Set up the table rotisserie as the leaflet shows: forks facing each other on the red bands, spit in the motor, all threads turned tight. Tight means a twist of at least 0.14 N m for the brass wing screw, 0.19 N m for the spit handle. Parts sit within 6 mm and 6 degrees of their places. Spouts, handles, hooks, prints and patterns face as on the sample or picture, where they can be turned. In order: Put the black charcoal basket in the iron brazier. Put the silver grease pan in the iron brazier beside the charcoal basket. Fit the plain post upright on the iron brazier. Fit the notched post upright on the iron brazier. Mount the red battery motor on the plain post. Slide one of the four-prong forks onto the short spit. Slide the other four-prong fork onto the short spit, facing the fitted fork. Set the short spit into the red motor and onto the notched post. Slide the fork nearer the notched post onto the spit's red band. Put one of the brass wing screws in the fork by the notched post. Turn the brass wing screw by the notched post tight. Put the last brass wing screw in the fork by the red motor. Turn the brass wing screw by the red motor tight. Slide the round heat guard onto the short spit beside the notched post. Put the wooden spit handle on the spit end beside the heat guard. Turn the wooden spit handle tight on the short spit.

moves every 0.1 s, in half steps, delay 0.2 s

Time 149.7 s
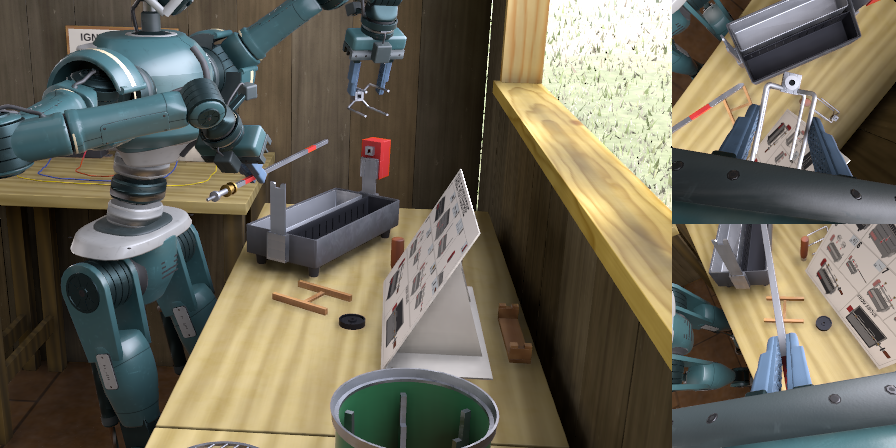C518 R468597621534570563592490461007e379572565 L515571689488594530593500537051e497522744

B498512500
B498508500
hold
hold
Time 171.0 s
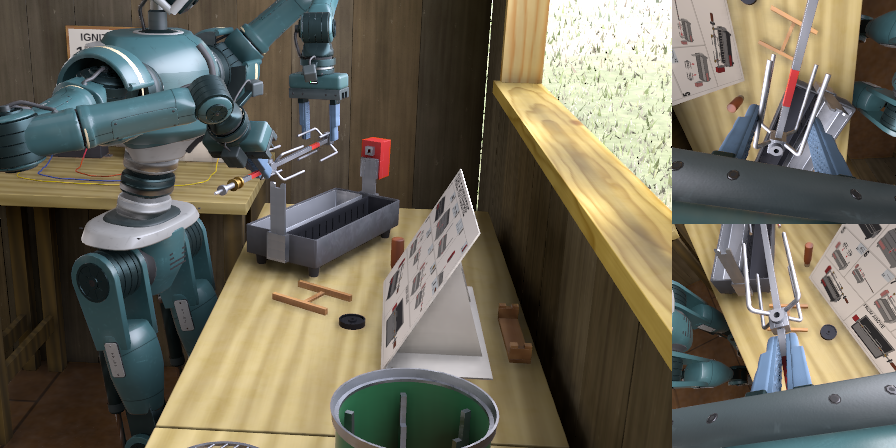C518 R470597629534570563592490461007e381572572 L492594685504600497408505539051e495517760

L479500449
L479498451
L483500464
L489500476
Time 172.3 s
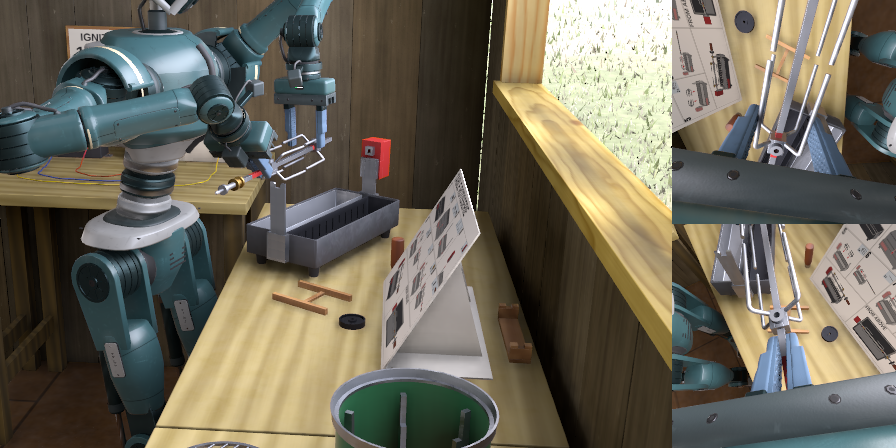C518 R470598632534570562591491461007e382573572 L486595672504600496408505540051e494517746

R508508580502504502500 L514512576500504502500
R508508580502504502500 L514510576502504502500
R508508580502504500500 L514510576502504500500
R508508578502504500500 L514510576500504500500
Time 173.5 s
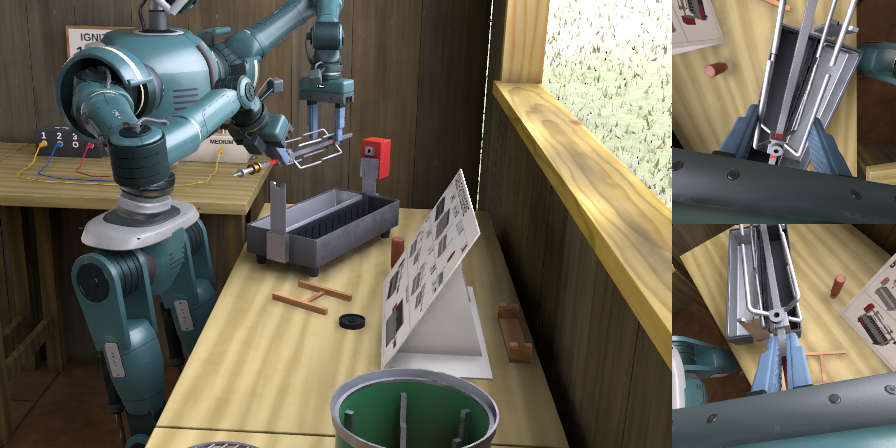C518 R476605682537572559588493452007e428580581 L496602720501600496413503549051e491532797

R508508578502504500500 L514510576502504500500e464582569
R506508578502504502500 L514512576500504500500
R508510574502504502500 L514514572500504502500
R508518566502504500500 L513520562502504502500
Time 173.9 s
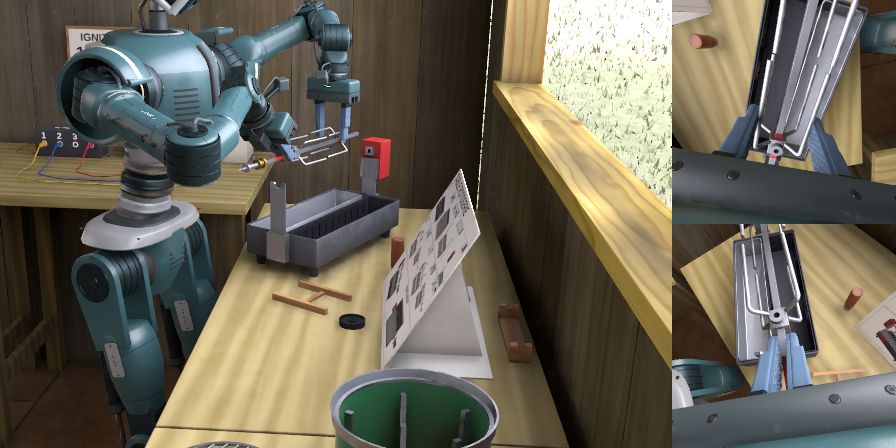C518 R477607696539572557586494450007e446582594 L499604734500600496414502551051e485550813

R509526552e533512555 L513528550
R507534534502502500500e517516534 L511536536
R508538520e506522520 L509538524
R508540514e500526516 L508540516
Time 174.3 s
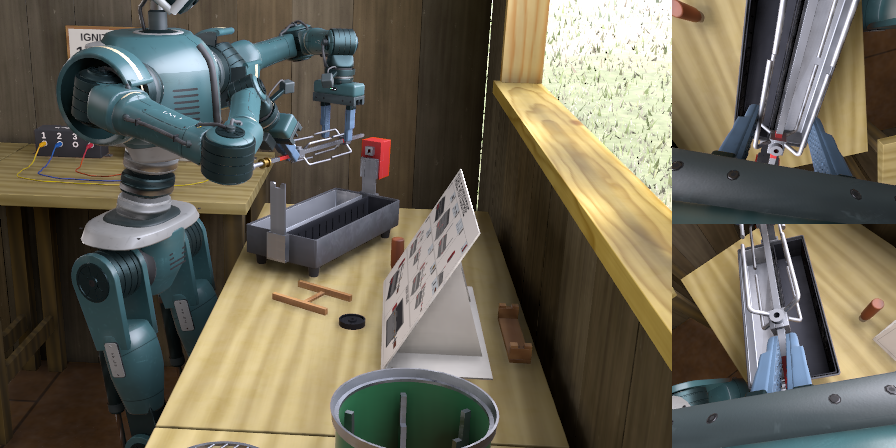C518 R479611712540573556585495447007e457585608 L503607749499600496415501553051e476563822

R508536510e498526512 L508538510
R504522506 L504524506
hold
hold
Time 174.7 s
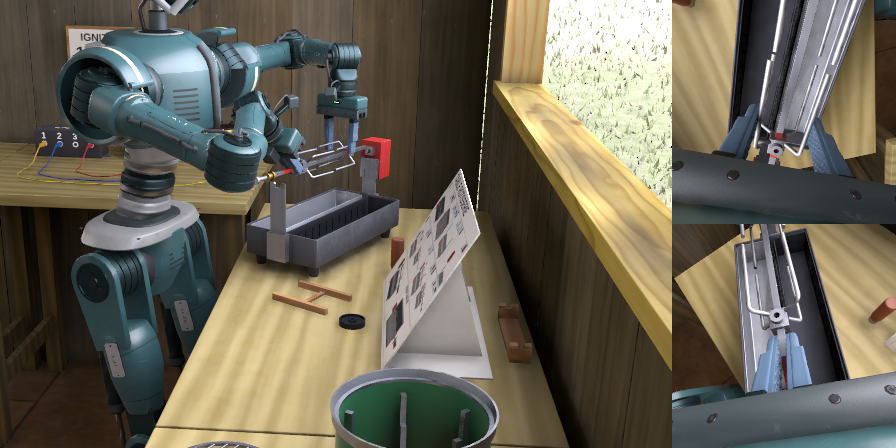C518 R481620717539573556585495447007e458590611 L505617754499600497416501553051e473568824

hold
hold
R504500504 L504502506
R506504508 L506506510
R506504512 L508506512498500500500
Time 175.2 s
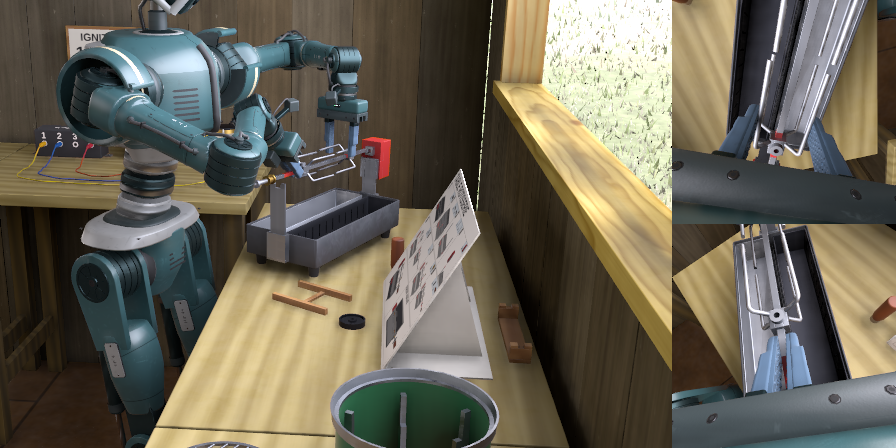C518 R481621717539573556585495447007e458591611 L505618754499600497415501553051e472568824

R506500512 L508502512
R508498510 L508498514
R508498508500500498500 L508498512
R504498506
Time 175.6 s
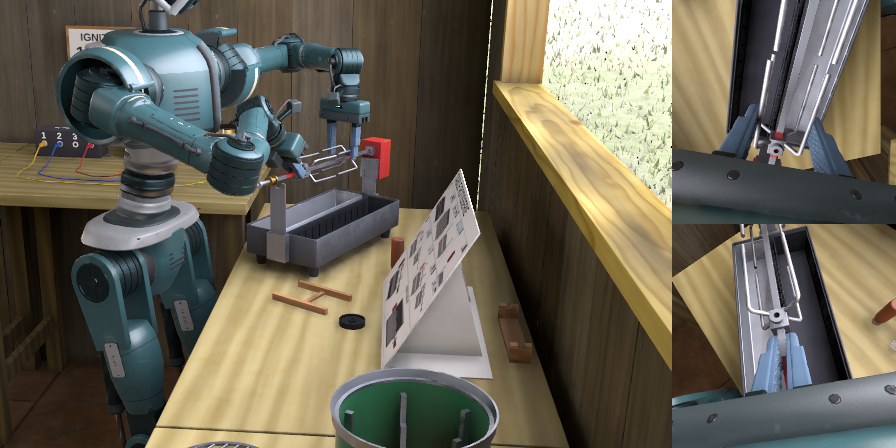C518 R483622719540573556584495447007e459591614 L507619757499600496416502553051e471570825

L500500502
hold
hold
L500498500
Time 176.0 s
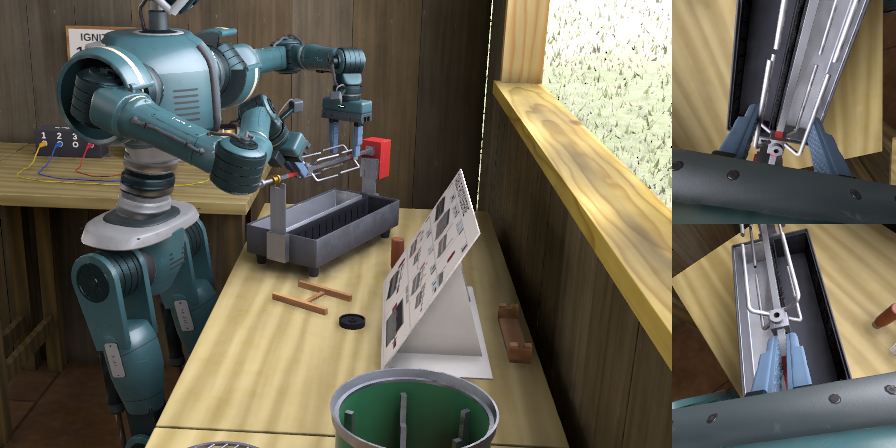C518 R484622720540573556584494447007e460591615 L508619758499600496415502553051e470571825

hold
R502498502 L502498504
R506498510 L506500512
R510500516 L510500516
R510504516504502498500 L510500516502500500500
R506508510506502498500 L506502510504500498500
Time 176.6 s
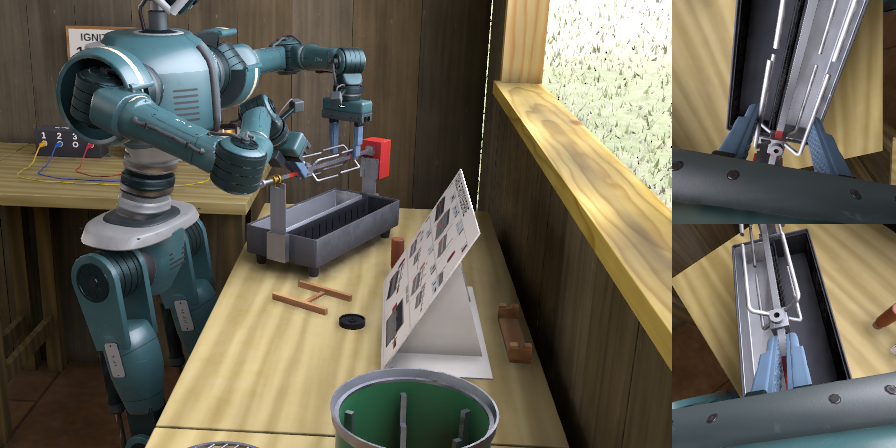C518 R484622721540573556585495447007e460591616 L509619759499600496416502553051e469572826

R504512504506500496500 L504504504506500496500
R502510502506500496500
R500506500 L500500500
L500498500502500500500
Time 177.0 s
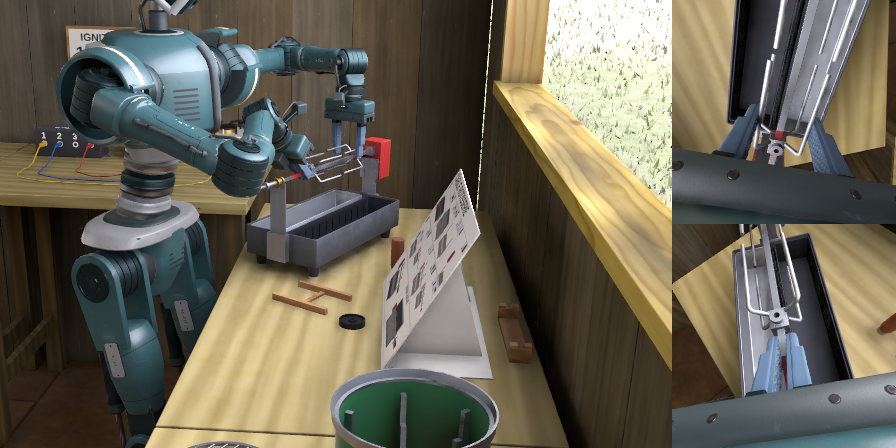C518 R486624724540571557584495447007e460594618 L510620762501600498415502553051e468572826

hold
hold
R500502500500500500540 L500498500500500498525
R500502500500500500540
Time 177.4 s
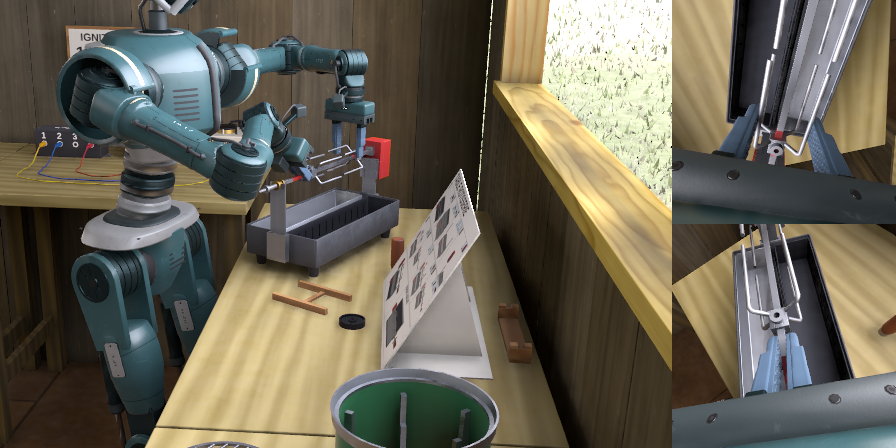C518 R486625724541570558584495447007e459595617 L510620762501600499416501554051e469572826

R500500500500500500540 L498500500
R500500500500500500540
R500500500500500500540
R500500500500500500538
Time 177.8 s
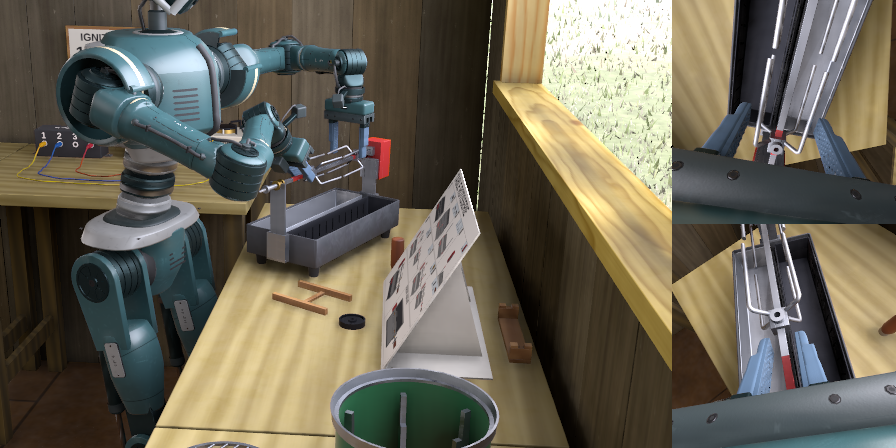C518 R486625724541571558584495447029e459595617 L510620762502600499416502554073e469572826

hold
hold
hold
hold
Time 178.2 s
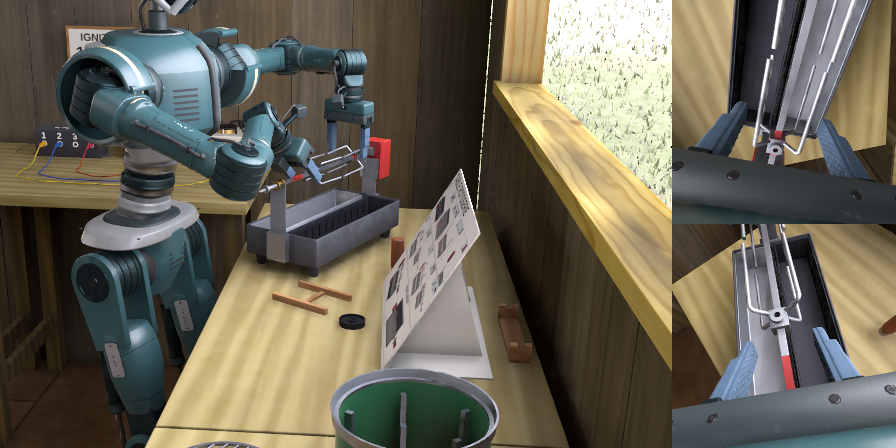C518 R486625724541571558584495447065e459595617 L510620762502600499416502554076e469572826

hold
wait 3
L500494500
L500486500
L500472500
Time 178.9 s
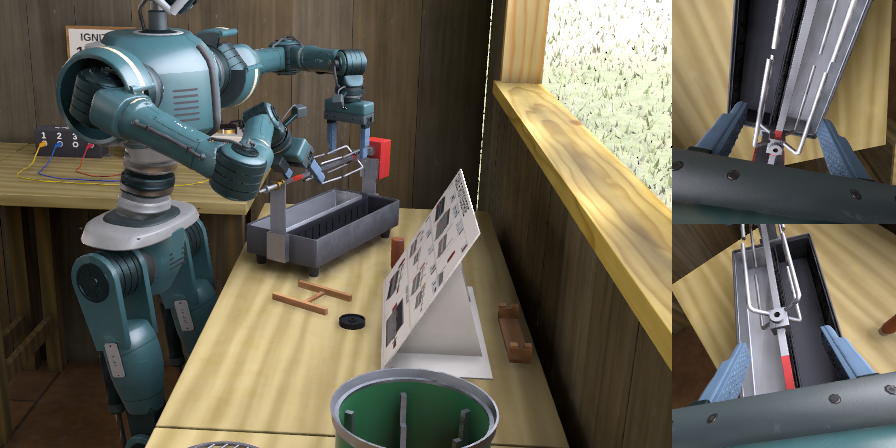C518 R486625724541571558584495447076e459595617 L510620762501600499416502554076e469572826

L500462500
L500460500
L500468500
L500480500
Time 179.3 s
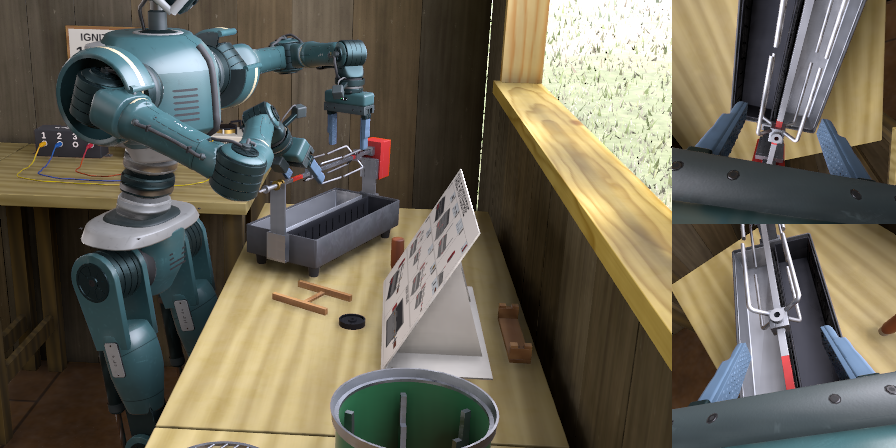C518 R486625724541571558584495447076e459595617 L510614762502600499416502554076e469571826

hold
L500498500
hold
hold
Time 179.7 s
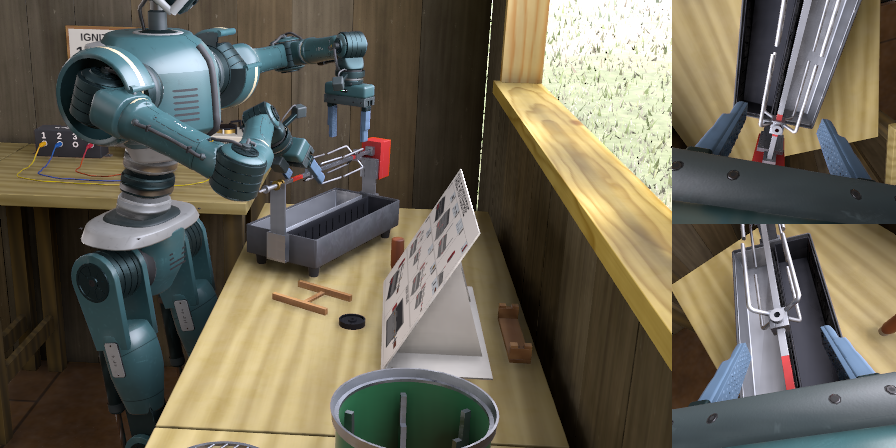C518 R486625724541571558584495447076e459595617 L510610762502600499416502554076e470570825

R506496510
R513492522498500504500
R521488537494498508500
R527486545492498508500
R529484549492498508500
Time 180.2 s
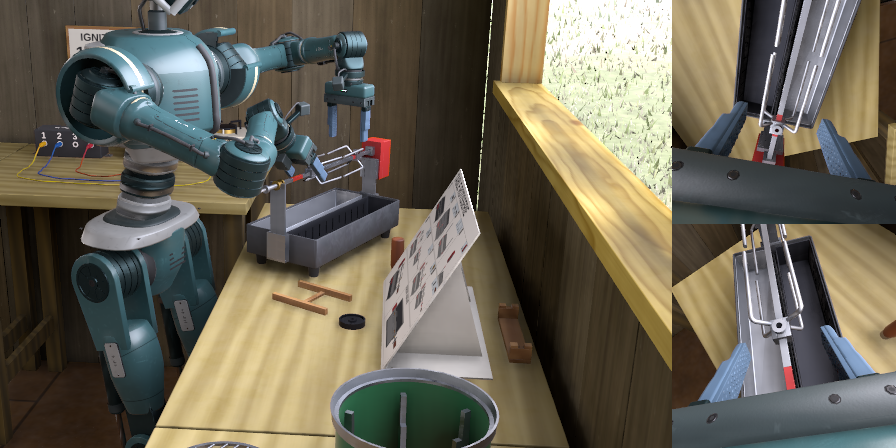C518 R488624727539572557585496447076e461594620 L510610762502600499416502554076e470570825

R527484547492498508500
R523486539492498508500
R517490528
R510496516498500502500
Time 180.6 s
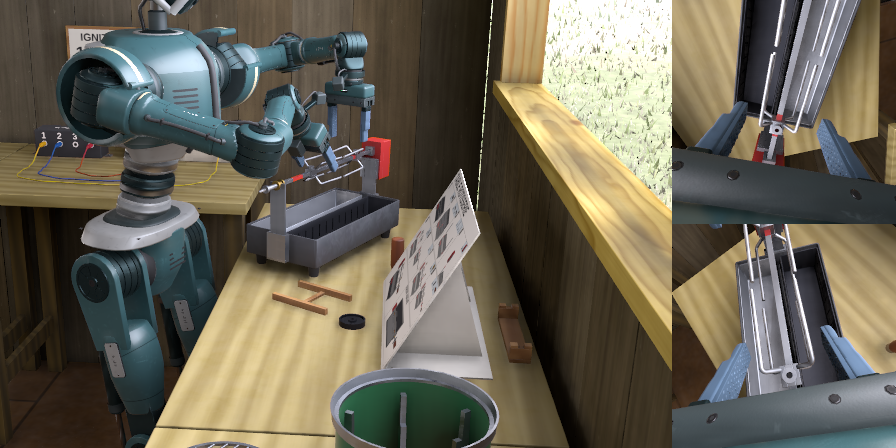C518 R493621737534578553586498448076e467588632 L510610762502600499416502554076e470570825

hold
hold
hold
R500500498500500500460
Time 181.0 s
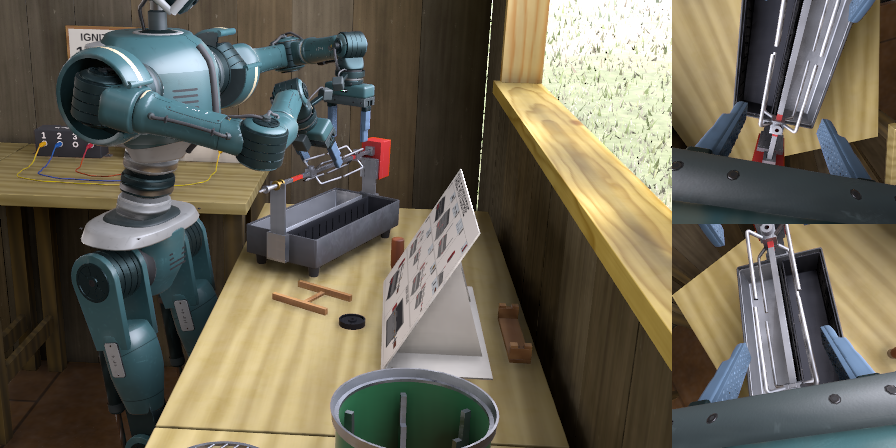C518 R495620740532579552586499449076e468586637 L510610762502600499416502554076e470570825

R500500500500500500460
R500500500500500500460
R500500500500500500460
R500500500500500500460
R500500500500500500490
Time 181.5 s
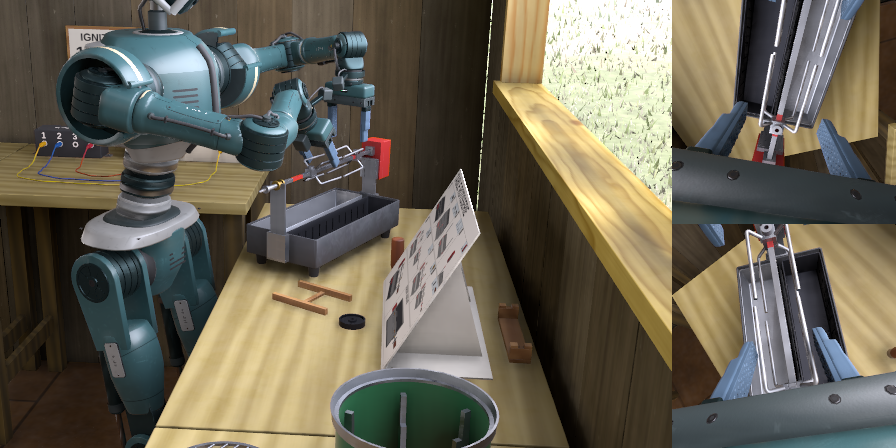C518 R495620740532579552586499449056e468586637 L510610762502600499416502554076e470570825

R500500500500500500490
R500500500500500500490
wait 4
R492500488
R485500478
R481500472
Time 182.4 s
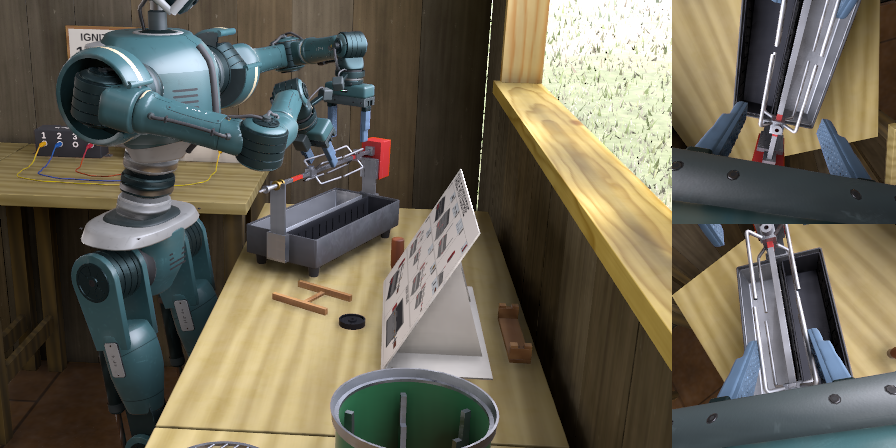C518 R495620739532579552586499449051e468586637 L510610762502600499416502554076e470570825

R483500472
R483500474
R483500474
R483498472
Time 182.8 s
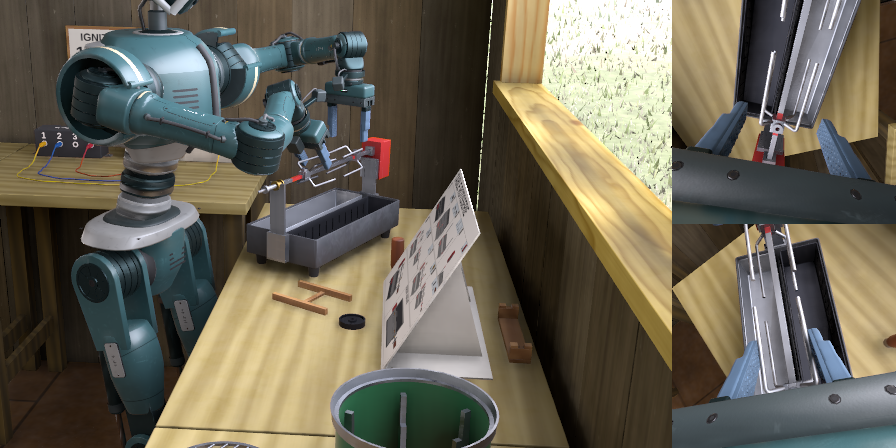C518 R491620733532579552586499449051e467587632 L510610762502600499416502554076e470570825

R485498474e493496474
R490498484e496492484
hold
L500500500
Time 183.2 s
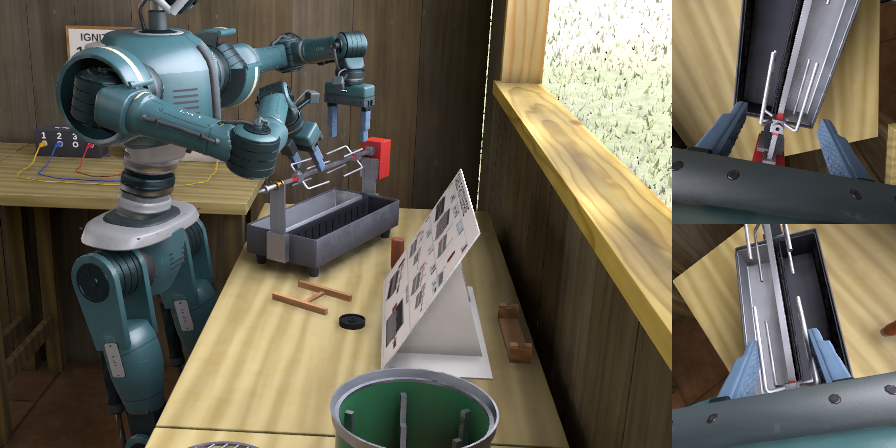C518 R488620728532579552586499449051e465587626 L510610762502600499416502554076e470570825

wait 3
R498500498
hold
hold
R498498498
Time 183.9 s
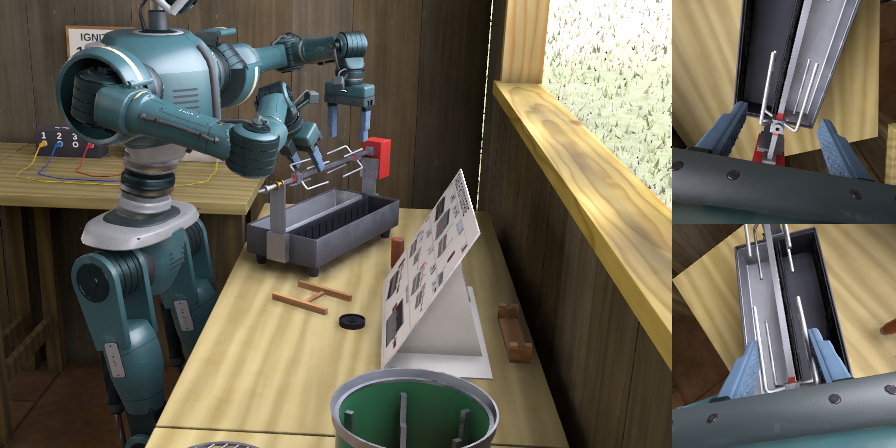C518 R488620728532579552586499449051e465586625 L510610762502600499416502554076e470570825

hold
hold
R500500500500500500525
hold
hold
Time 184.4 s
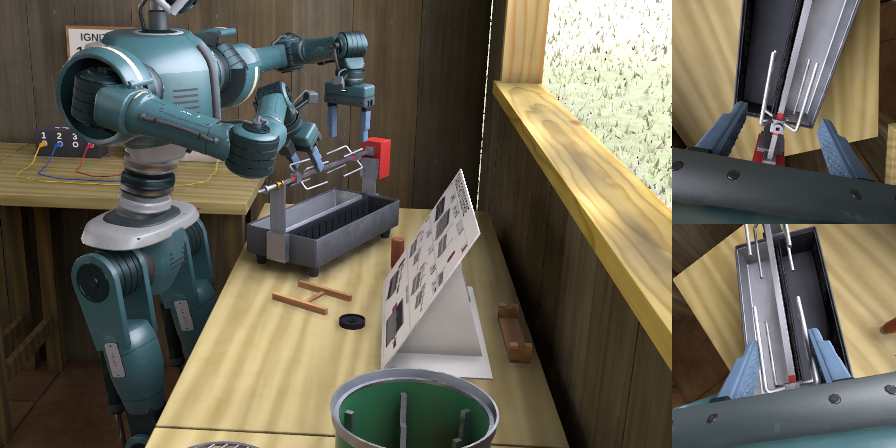C518 R487620727532579552586499449051e465586624 L510610762502600499416502554076e470570825

hold
hold
hold
hold
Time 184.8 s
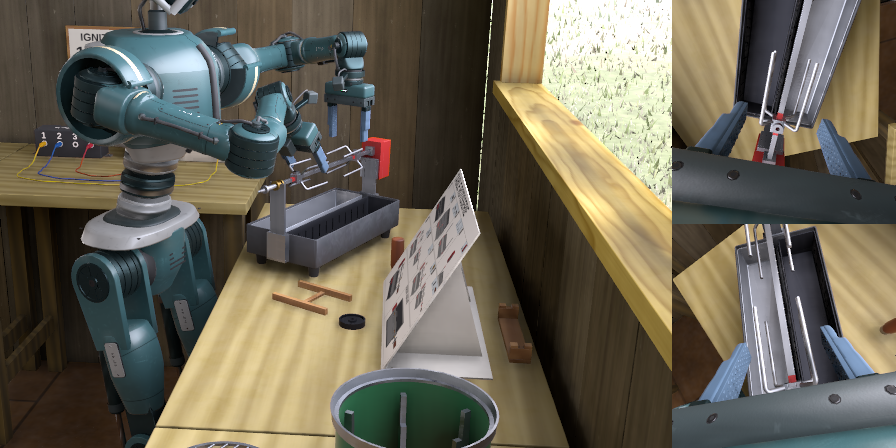C518 R488620727532579552586499449076e465586624 L510610762502600499416502554076e470570825

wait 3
R500498500
R500484500
R500472500
R500466500
R500466500
R500478500
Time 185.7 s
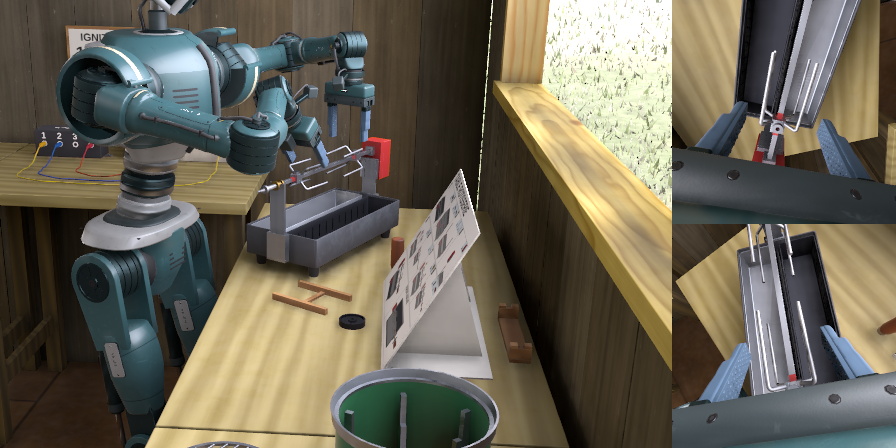C518 R487617727532579552586499449076e465585625 L510610762502600499416502554076e470570825

hold
hold
hold
R500482500
R498460500
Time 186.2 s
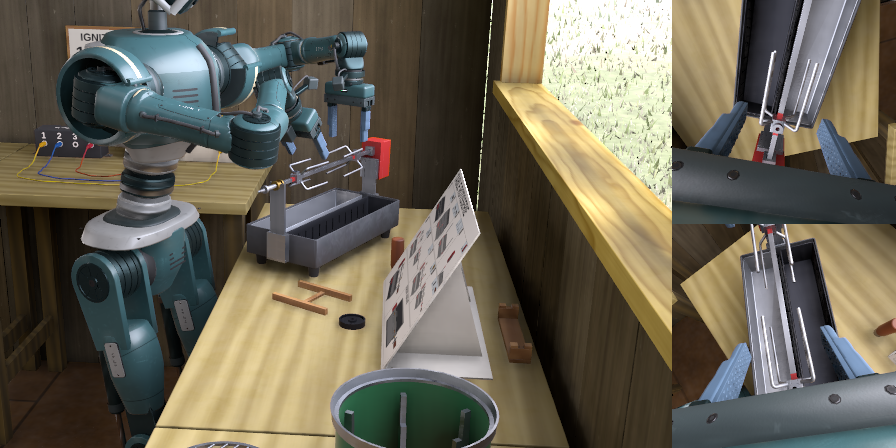C518 R487612727532579552586499449076e466582625 L510610762502600499416502554076e470570825

R500434500
R500420500
R500426500
R498446500
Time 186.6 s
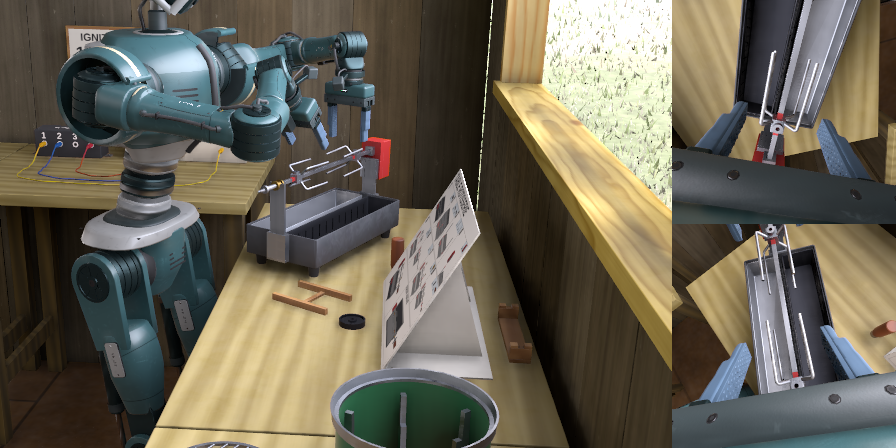C518 R487605727532579552586499449076e467578626 L510610762502600499416502554076e470570825

R500472500
hold
hold
hold
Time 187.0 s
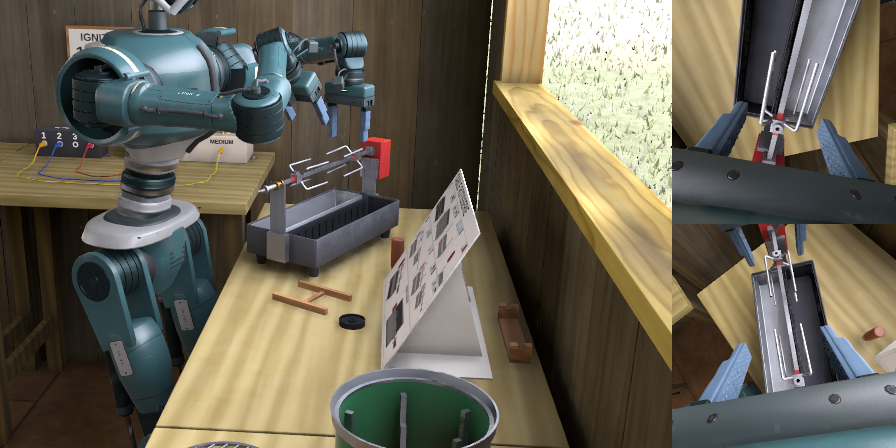C518 R487593727532579552586499449076e468571627 L510610762502600499416502554076e470570825

B501498502
R500500500 B502494509
B504487519
B507480530
B510474538
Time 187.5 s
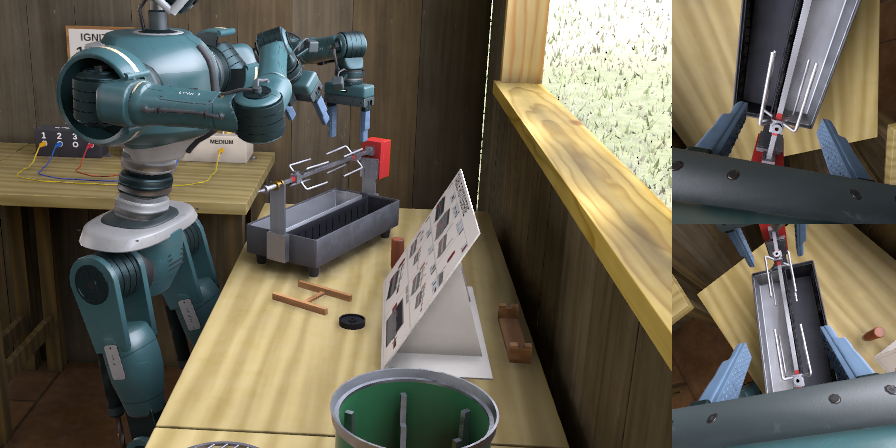C518 R487593727532579552586499449076e468571626 L509610762502600499415502553076e469570825

B511470544
B512467548
B513466550
B513466549
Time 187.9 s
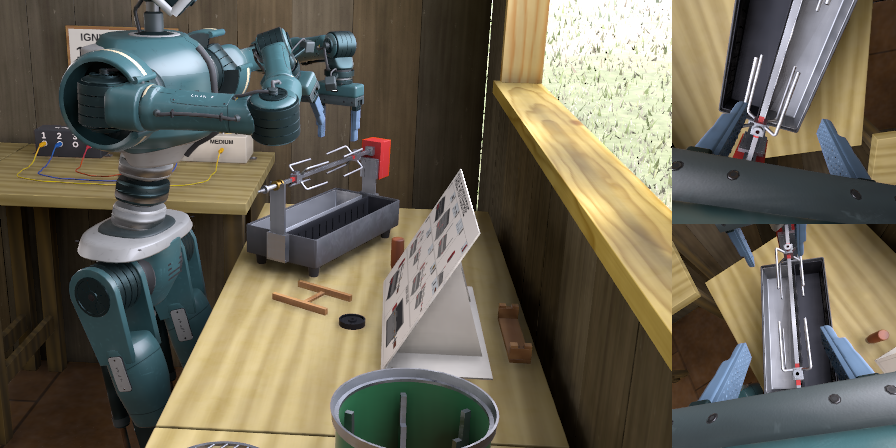C518 R484593725526579555591499459076e476571623 L503610762502600499410502544076e456570820

B512468546
B510472542
B508477535
B506483526
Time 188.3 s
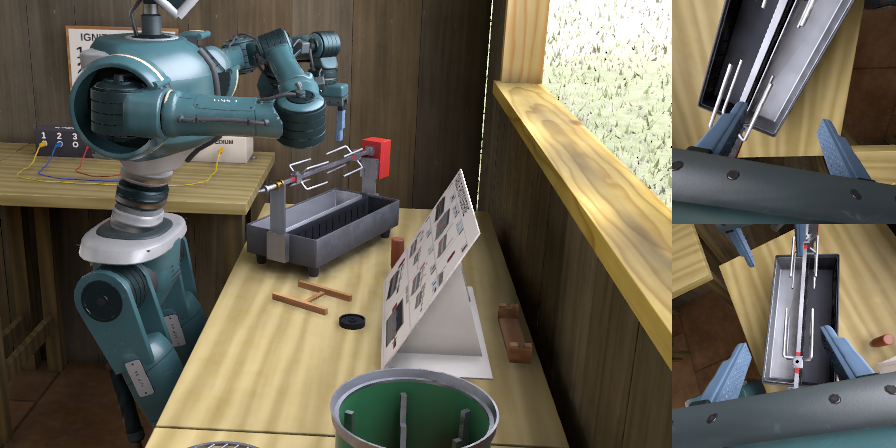C518 R481593721519579558596499471076e487571619 L495610760502600499405502532076e439570811

R500500502 B504489516
hold
hold
hold
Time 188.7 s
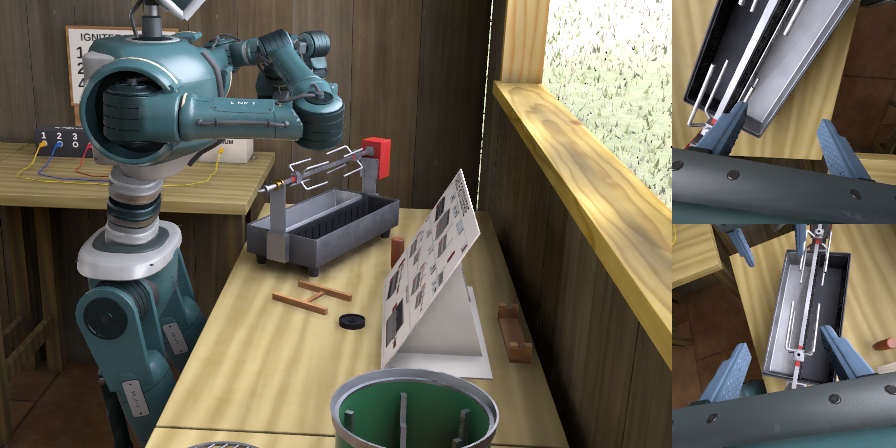C518 R479593719513579560598499480076e494571618 L489610759502600500403502523076e429570805

hold
hold
hold
hold
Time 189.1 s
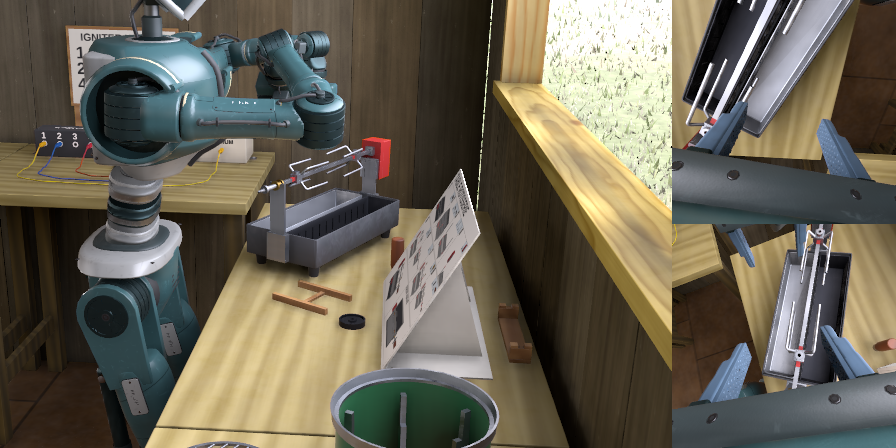C518 R478593719513579560598499480076e494571618 L488610759502600500403502522076e429570805

R508496480498506502460
R519494456498512504460
R530490429496518508460
R538488411496522510460
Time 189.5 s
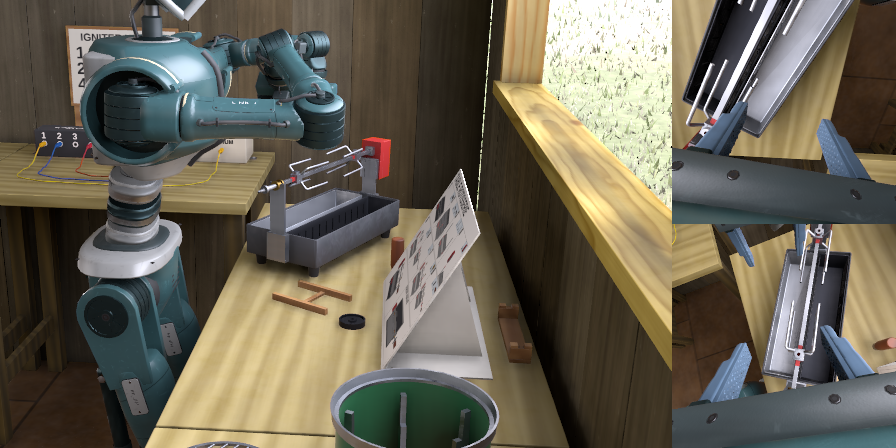C518 R479592718514579559598499479071e494571617 L488610759502600500402502522076e429570805

R542486403494524510466
R542488403494524510500
R542490403494524510500
R542494401494524510500
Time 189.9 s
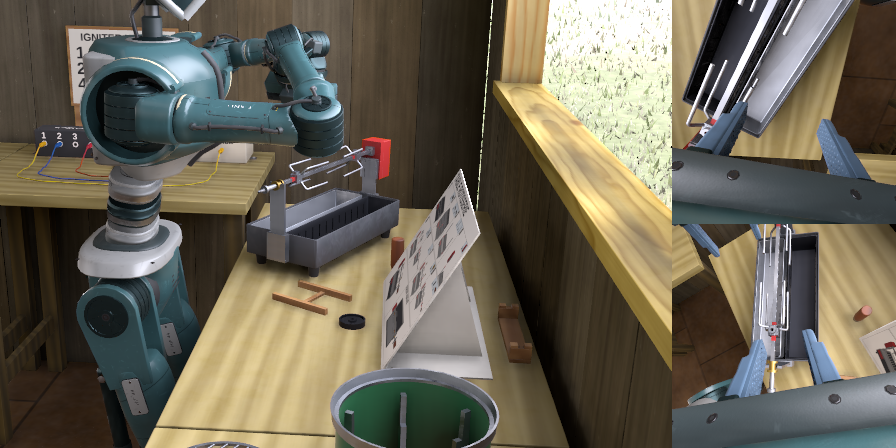C518 R486590700517582555593504464035e493571601 L488610759502600500403502522076e429570805

R542496401494526510500
R542498401494526510500
R542500401494524510500
R542502401494524510500
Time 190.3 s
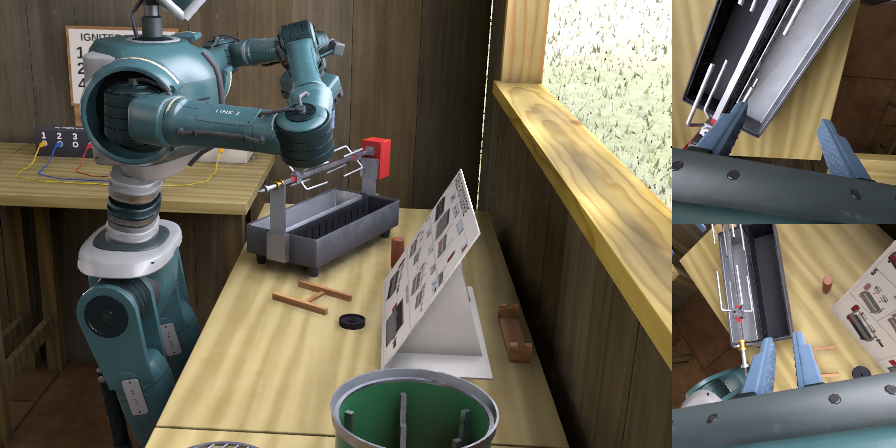C518 R495588679521585548585509448019e488571584 L488610759502600500402502522076e429570805

R542502401494526510500
R540500401494526510500
R540500401494524510500
R540500401494524510500
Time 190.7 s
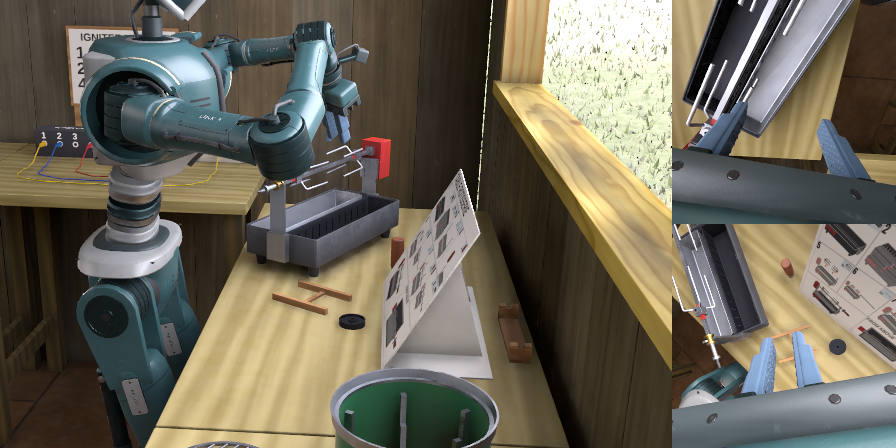C518 R504588658523588541573513433019e480572569 L488610759502600500402502522076e429570805

R542502401494526510500
R540502401494526510500
R540502401494524510500
R540502401494524510500
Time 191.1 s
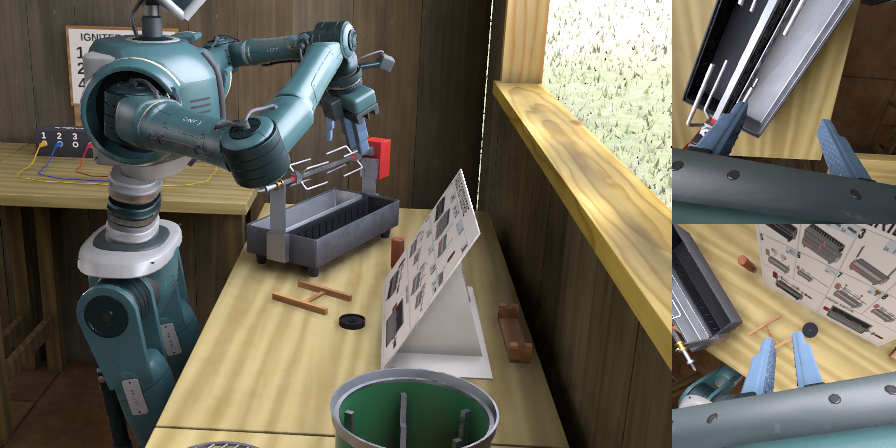C518 R513588637523591533558515420019e471572558 L488610759502600500402502522076e429570805

R540502401494526510500
R540504401494526510500
R540514403494526510500
R538528407494528510500
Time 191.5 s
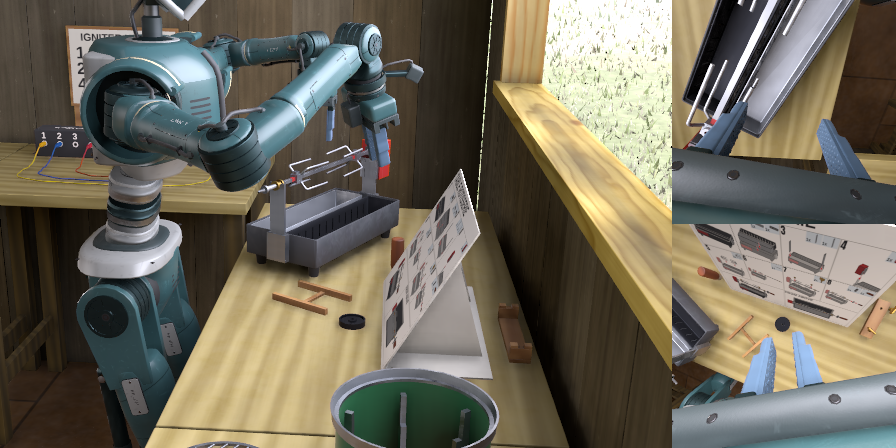C518 R520588619521594527544515412019e465571553 L488610759502600500402502522076e429570805

R534546413494530510500
R530564423494528510500
R526578437494528510500
R521588446494526510500
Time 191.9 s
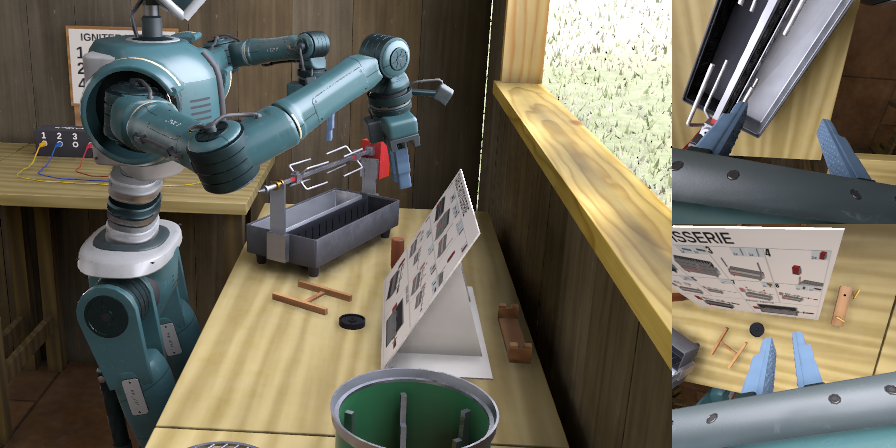C518 R530593596518597519521514403019e461572550 L488610759502600500402502522076e429570805

R517592452494526510500
R515594454494524510500
R517594454494524510500
R517594454494524508500e508522508
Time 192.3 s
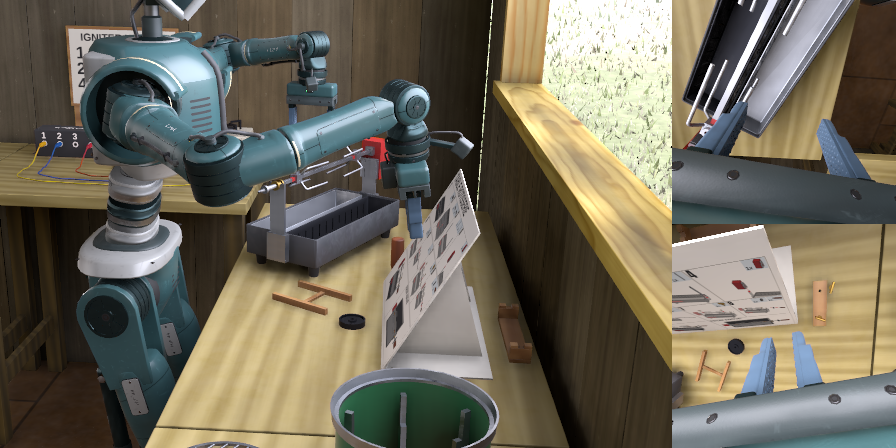C518 R534611584513598511501511401019e460577550 L488610759502600500402502522076e429570805

R517594454494526508500e510520510
R515592456494526508500
R515594456494524510500
R515590456494524510500
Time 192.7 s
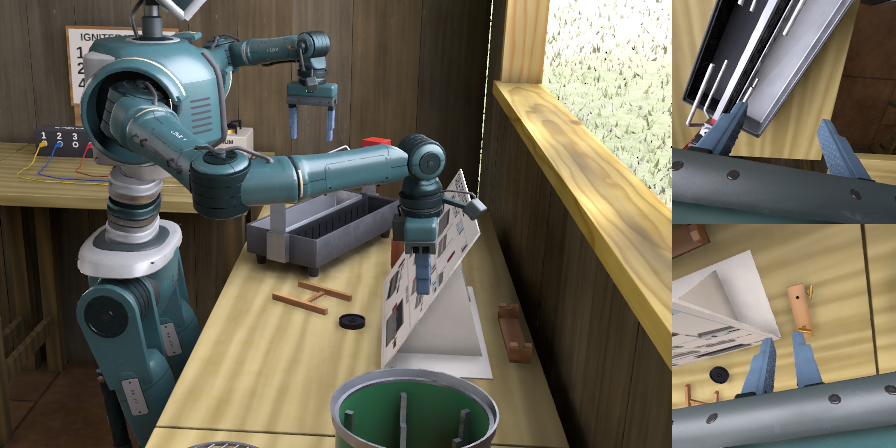C518 R538631574508600505482507402019e461582552 L488610759502600500403502522076e429570805

R513574464496520508500
R509552474496514504500
R504526486498508502500
hold
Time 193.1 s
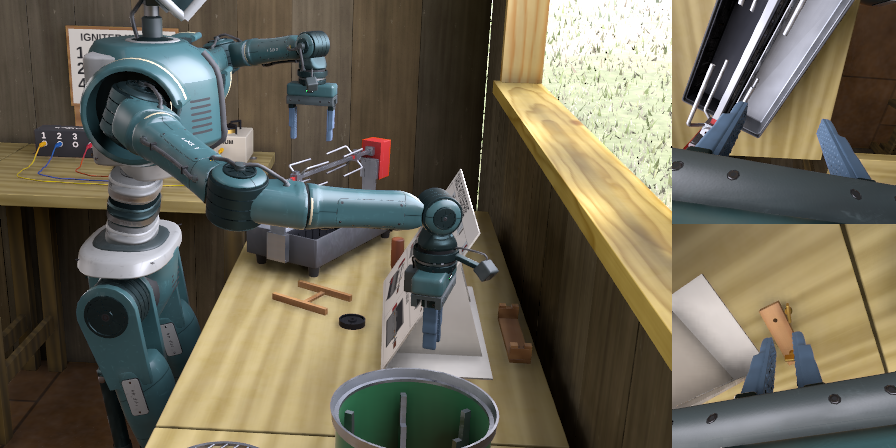C518 R542650565501600501465502406019e466588557 L489610759502600500402502522076e430570805

hold
hold
R500500500
R500502500
R502514500
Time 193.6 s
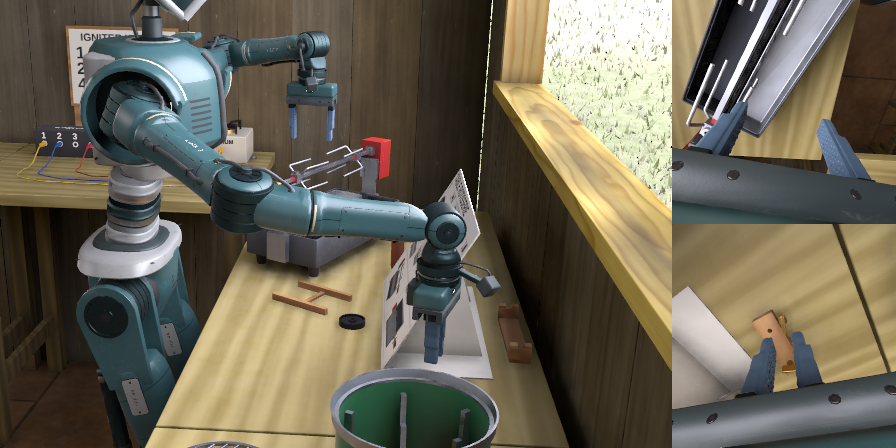C518 R542653564501600500462500408019e467589558 L488610759502600500403502522076e430570805

R504528500
R504540500500502500500
R504544498
R502542500
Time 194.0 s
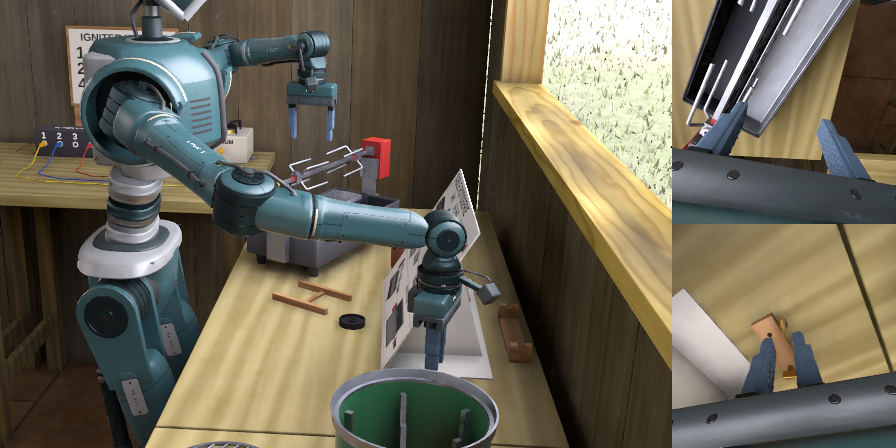C518 R543657564500600500462500408019e468590559 L488610759502600500402502522076e430570805

R500536500
R500522500
hold
hold
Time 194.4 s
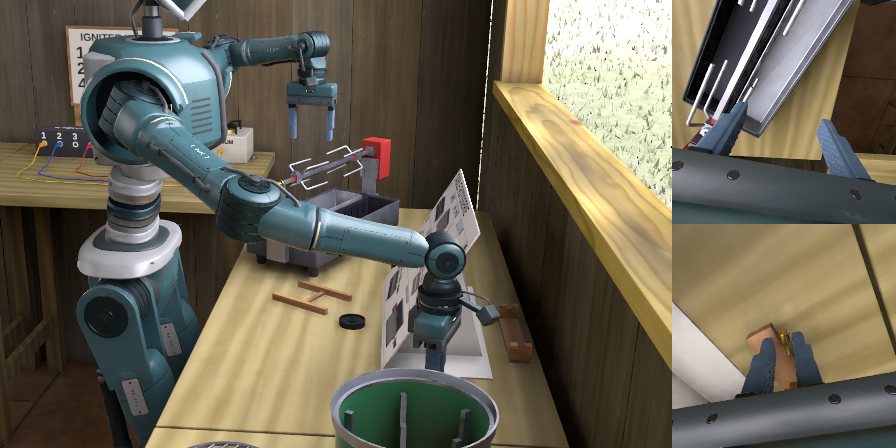C518 R543665564501600500461501408019e469594562 L488610759502600500403502522076e430570805

hold
R500500500500500500480
hold
hold
hold
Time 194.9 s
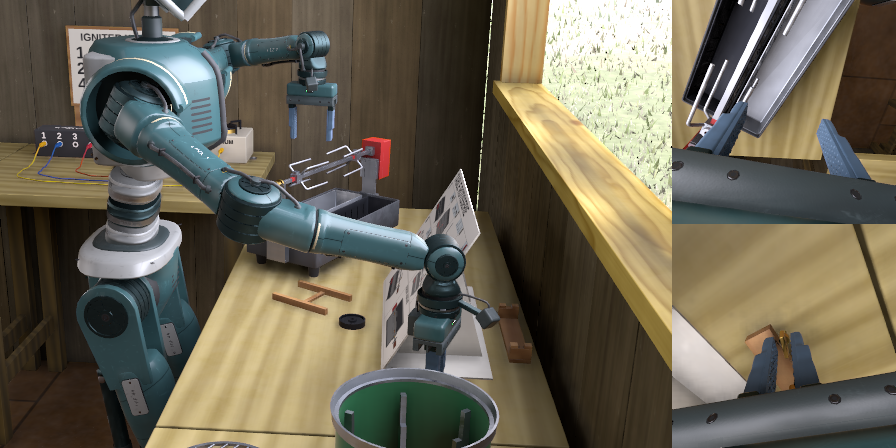C518 R543666563501600500461501408011e469594562 L488610759502600500402502522076e430570805

hold
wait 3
R500486500
R500468500
R500444500
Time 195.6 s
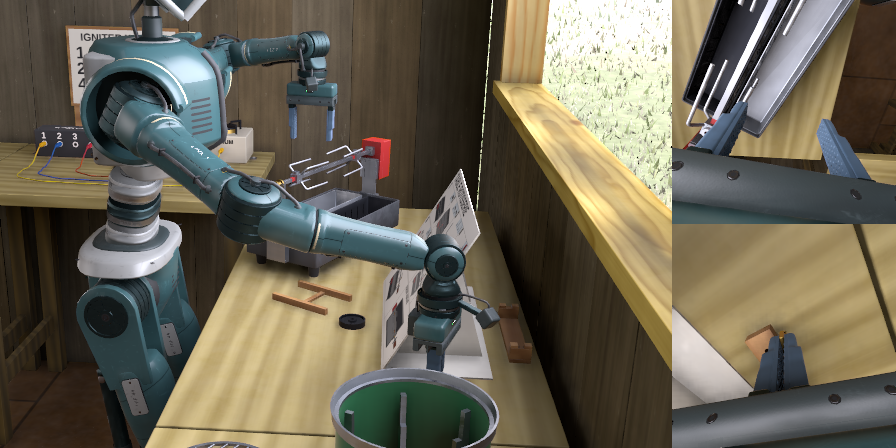C518 R543666564501600500461501408003e469594562 L488610759502600500402502522076e430570805

R500428500
R500416500
R498412500
R498410500
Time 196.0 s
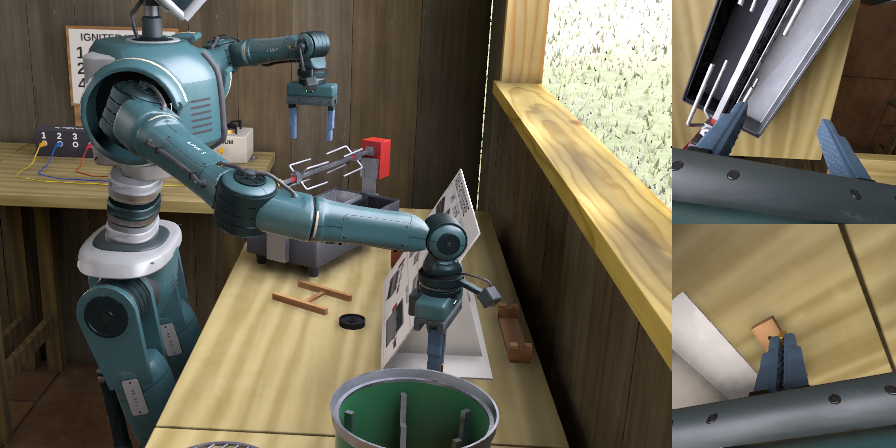C518 R543655564501600500461500408003e468590559 L488610759502600500402502522076e430570805

R498412500500498500500
R498412500
R498414500
R500428502
